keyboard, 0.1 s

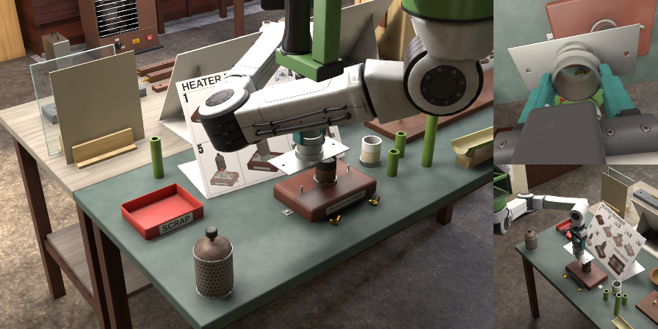R 126 709 1318, 0 100 0, 80 -1 60, 59. Base. Camera 911, -1 51 86, 100 3 0

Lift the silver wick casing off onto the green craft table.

> a16 f5 s16 x10
